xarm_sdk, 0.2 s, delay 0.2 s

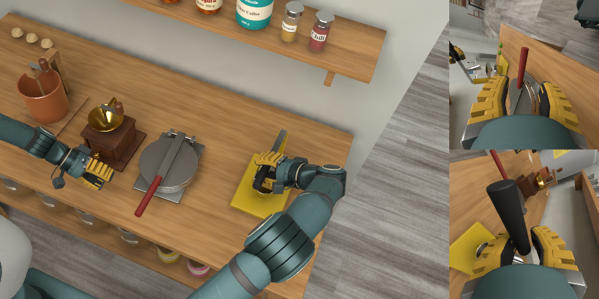R 628 -243 267, 16 86 -48, 31 42 85, 24. L 470 166 149, 10 -83 -55, -16 53 -83, 48. Camera 6 -337 1230, 54 18 -82, 39 -92 6
right.set_servo_cartesian([628.1, -242.9, 266.5, 119.3, -11.7, 162.9])
right.set_gripper_position(233)
left.set_servo_cartesian([470.1, 166.5, 148.8, -123.2, -4.6, -170.4])
left.set_gripper_position(468)

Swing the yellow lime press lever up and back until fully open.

right.set_servo_cartesian([650.0, -242.1, 311.2, 115.0, -27.8, 157.7])
right.set_gripper_position(215)
left.set_servo_cartesian([470.2, 166.6, 148.7, -123.2, -4.6, -170.4])
left.set_gripper_position(455)
